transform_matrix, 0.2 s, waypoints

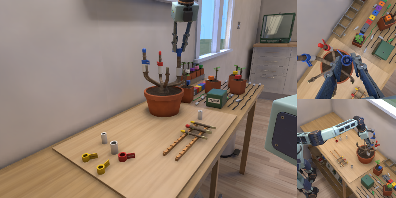R 700 -84 312, 36 -9 -93, -23 -97 0, 29. Camera -50 416 376, 86 -38 -33, -42 -91 -4
matrix: 0.902 -0.233 0.365 0.700 -0.214 -0.973 -0.091 -0.084 0.376 0.004 -0.927 0.312; gripper: 0.029

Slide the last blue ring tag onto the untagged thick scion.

matrix: 0.901 -0.232 0.368 0.699 -0.213 -0.973 -0.091 -0.083 0.379 0.003 -0.925 0.289; gripper: 0.026
